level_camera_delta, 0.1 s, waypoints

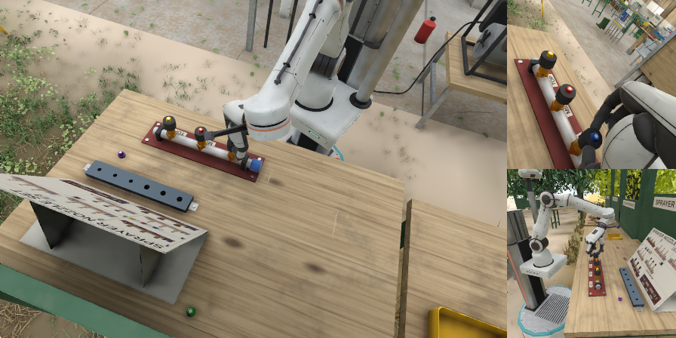R 8 679 526, -2 100 0, -26 0 97, 15, tips 24 40 155, 25 89 156, 9 64 89, -14 61 79, -31 60 72. Camera 767, 8 83 55, 100 -9 0

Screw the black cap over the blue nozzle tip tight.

R500501500499539498486t500501500i500499500m500499500r500500500l501499500
